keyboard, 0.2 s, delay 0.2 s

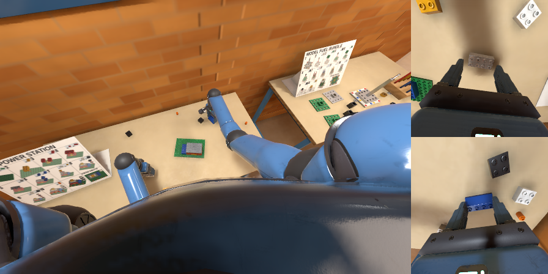R 48 811 541, 0 100 0, -65 0 76, 57. L -337 786 157, 0 100 0, -100 0 -5, 70. Base. Camera 1582, 0 90 43, 100 0 0

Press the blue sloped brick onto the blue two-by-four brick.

R> a1 r14 s1 x4
